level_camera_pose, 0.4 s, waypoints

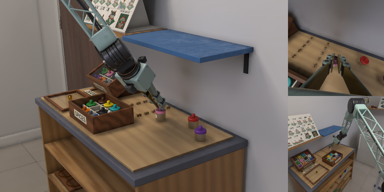R 44 573 1566, 45 74 49, 73 0 -68, 12. Base. Camera 1480, -1 33 95, 100 4 0
R511643642545574549573500432012 B500500500

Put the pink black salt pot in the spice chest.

R479623648539574555581501441000
